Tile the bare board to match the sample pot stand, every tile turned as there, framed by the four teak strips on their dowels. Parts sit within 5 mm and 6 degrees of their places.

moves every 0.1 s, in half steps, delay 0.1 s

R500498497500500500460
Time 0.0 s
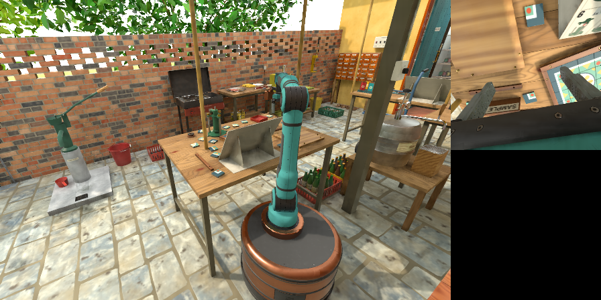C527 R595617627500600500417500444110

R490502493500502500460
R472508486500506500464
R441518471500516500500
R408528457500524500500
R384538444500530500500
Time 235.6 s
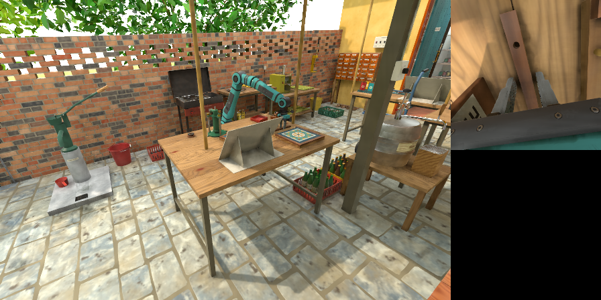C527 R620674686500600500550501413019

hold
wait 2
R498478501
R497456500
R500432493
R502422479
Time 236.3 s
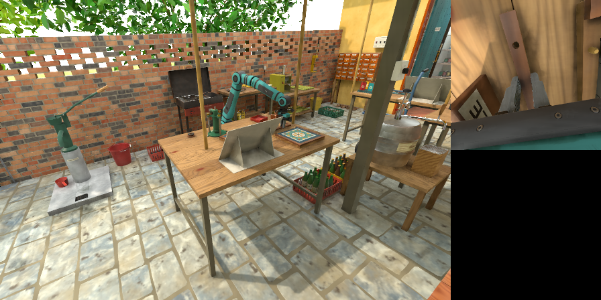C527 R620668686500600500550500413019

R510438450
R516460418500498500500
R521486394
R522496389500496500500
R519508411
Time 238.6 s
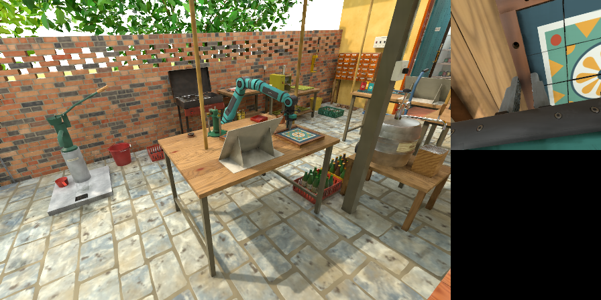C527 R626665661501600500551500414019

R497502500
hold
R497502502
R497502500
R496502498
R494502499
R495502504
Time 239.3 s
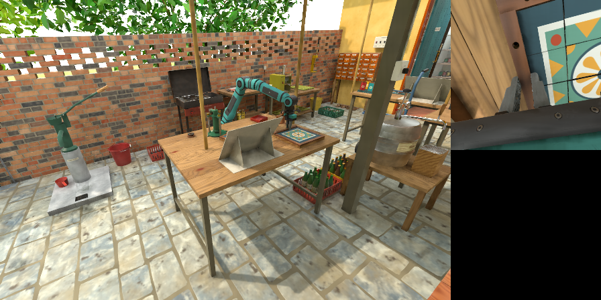C527 R626665661501600500551500414019

R497502502
R498500501
hold
R497498500
R496500501
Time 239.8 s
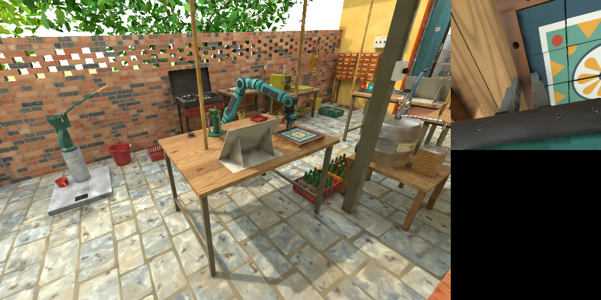C527 R626666661500600500551500414019

R496502501500498500500
hold
R497500500
R497500500
R498500501
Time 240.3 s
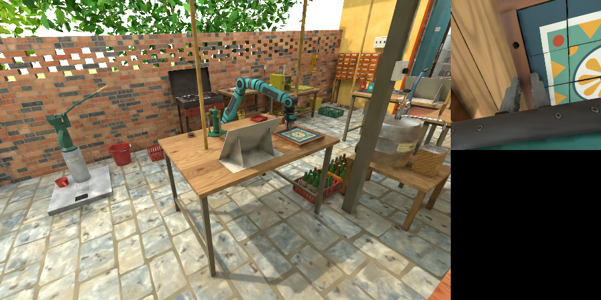C527 R626667661500600500552500414019

R498502501
hold
R497502500
R497504500
R497504500497500500500
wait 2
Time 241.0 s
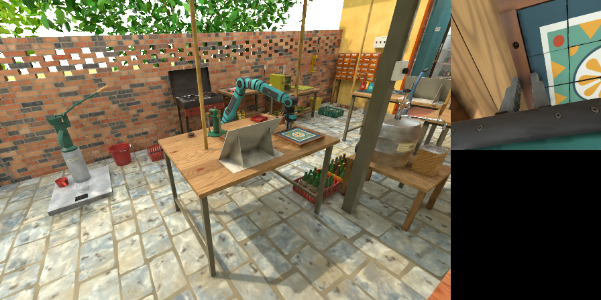C527 R626667661500600499552499414019

hold
hold
R497496500500500500500
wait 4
R498498501500500500515
hold
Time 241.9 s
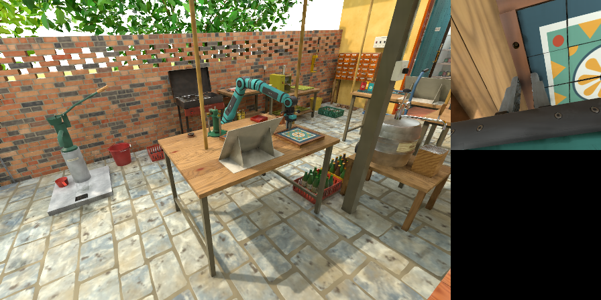C527 R626667661501600499551499414019

hold
hold
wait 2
R497476500
R499448498
R505404494
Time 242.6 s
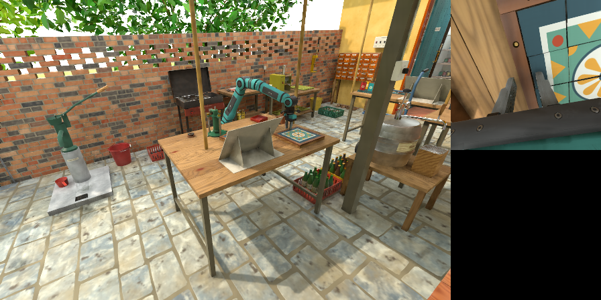C527 R626665661500600499551499414034

R514372485
R528356471
R540354460500500500534
R547360455
R547368455503500500500
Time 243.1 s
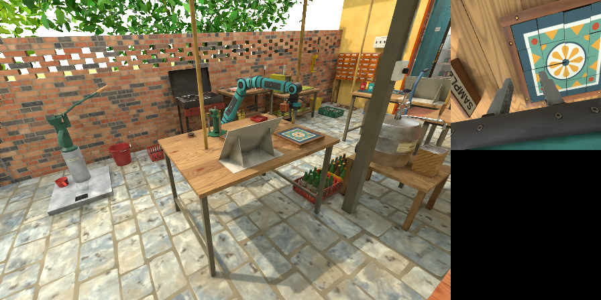C527 R633635655500600499551499414065

R534394465
R522426476
R509460488
hold
hold
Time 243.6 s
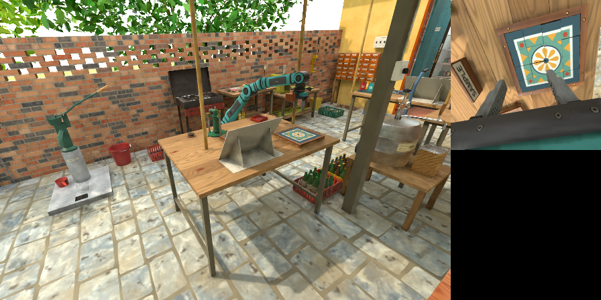C527 R639619650500600500551500414068

hold
hold
hold
hold
hold
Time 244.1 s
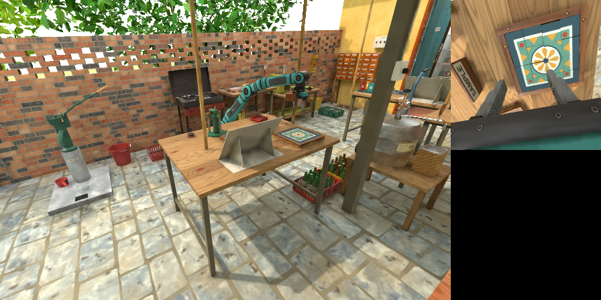C527 R639620650500600500551500414068

hold
hold
hold
hold
hold
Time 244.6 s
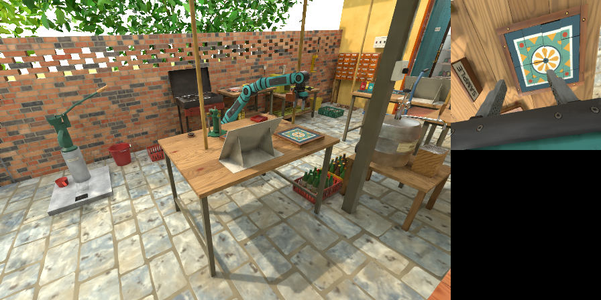C527 R639620650500600500551500414068

done
